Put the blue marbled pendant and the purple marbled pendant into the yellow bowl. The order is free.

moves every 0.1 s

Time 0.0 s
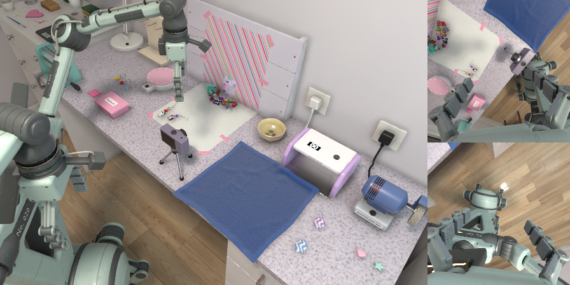C546 R431644331500600500504500400116e400611257 L473649444500600500504500400116e396617464

hold
R500498500 L500498500
R500493500e500493500 L500493500e500493500
R500487500e500486500 L500487500e500486501
R500481500e500480500 L500480500e500481500
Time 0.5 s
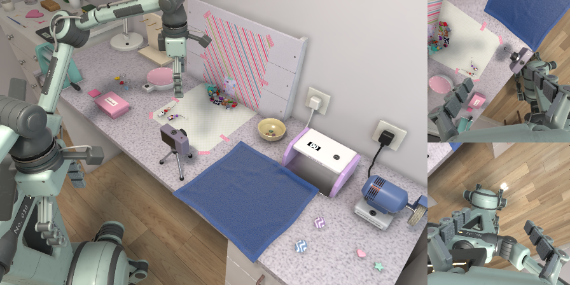C546 R431639331500600500504500400116e400608257 L473645444500600500504500400116e396614464

R500476500e500479501 L500476500e501479498
R500474500e500479502 L500475500e501478497
R500479500e500480500 L500479500e500480499
R500480500e500480500 L500480500e500480500
R500481500e500480499 L500481500e500480501
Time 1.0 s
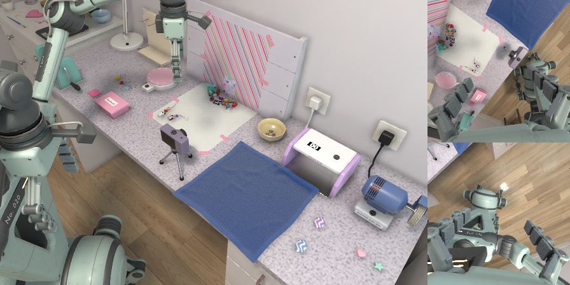C546 R431627331500600500504500400116e400596257 L474632444500600500504500400116e396603463

R499479500e500479500 L500479500e500479500
R500480500e500480500 L500480500e500479500
R500480500e500480500 L500480500e500480500
R500481500e500480500 L500480500e500480500
R500480500e500480500 L500481500e500480500
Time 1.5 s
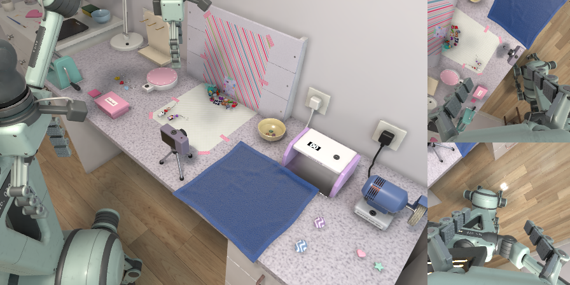C546 R431617331500600500504500400116e400585257 L473622444500600500504500400116e396591463

R500481500e500480500 L500481500e500480501
R500481500e500480499 L500481500e500480501
R500484500e500481498 L500484500e499481502
R500490500e500486498 L500490500e499486503
hold
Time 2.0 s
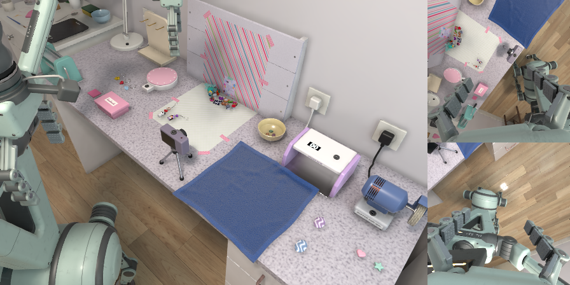C546 R431608331500600500504500400116e400575257 L473613444500600500504500400116e396581464

hold
hold
hold
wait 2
L500500500500500499500
L500499500500501497500
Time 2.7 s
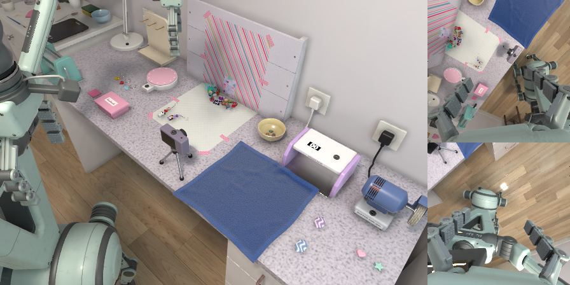C546 R431608331500600500504500400116e400575257 L474613444501600500504500400116e396581464

L500497501500502495500e489496501
L500496501500502493500e483494500
L500495501501503490500e479495502
L500494502501504488500e474496504
L500494502500504486500e470496505
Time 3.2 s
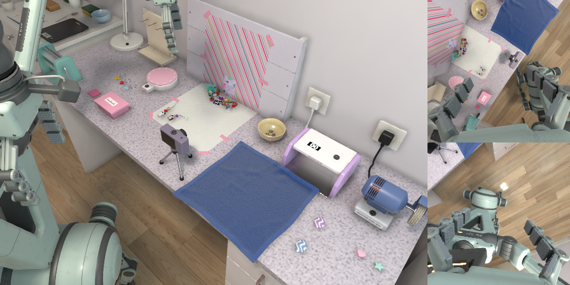C546 R431608331500600500504500400116e400575257 L474611445516599501499501400116e386579466

L500493501500505484500e467497505
L499493501500506483500e464499506
L497493500499506483500e461502506
L496493499499507482500e460505506
L496492497499507481500e459508506
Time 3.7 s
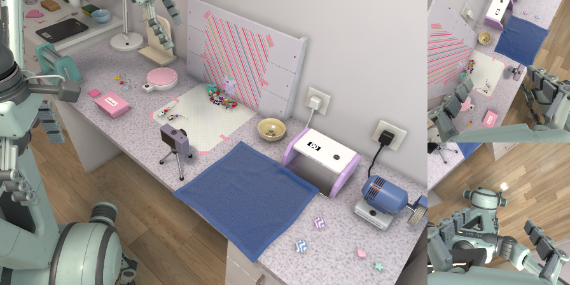C546 R431608331500600500504500400116e400575257 L473608445543590497490502401116e366580469

L495493495499507481500e460510507
L494494493498508481500e461513507
L492494490498508481500e463516506
L491493488498507481500e466519506
L491493487497507482500e469519506
